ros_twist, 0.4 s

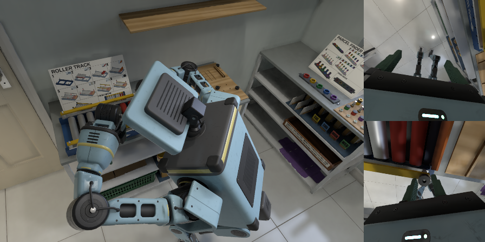R 447 -228 881, 0 0 -100, -36 -93 0, 36. L 413 129 1066, 0 0 -100, 0 -100 0, 110. Base. Camera 49 584 1880, 15 -64 -75, -95 -31 7

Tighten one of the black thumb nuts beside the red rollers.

right_twist: {linear: {x: 0.000, y: 0.000, z: -0.001}, angular: {x: 0.00, y: 0.00, z: 2.09}}
right_gripper: {position: 0.036}
left_twist: {linear: {x: 0.000, y: 0.000, z: 0.000}, angular: {x: 0.00, y: 0.00, z: 0.00}}
left_gripper: {position: 0.110}
cmd_vel: {linear: {x: 0.000, y: 0.000}, angular: {z: 0.000}}
